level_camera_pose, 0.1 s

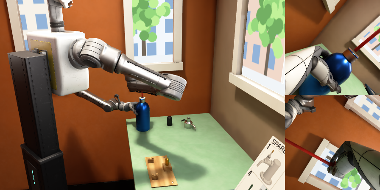R -23 375 1646, 65 8 75, -75 -4 66, 5, tips 16 35 133, 17 65 135, 7 49 68, -11 46 60. L -20 670 1652, 63 17 -76, -77 0 -64, 89, tips 10 4 135, 25 -101 135, 7 -102 136, -11 -103 132. Base. Camera 1564, -1 32 95, 100 3 0
R494594661565508575425496566005t500500500i500500500m500500500r500500500 L495667663563517424423500436089t500500500i500500500m500500500r500500500 B500500500

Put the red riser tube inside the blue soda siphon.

R494595662565508575425496566000t502518494i502483493 L495668663563517424423500436074t502469502i498525500m499513500r500505500
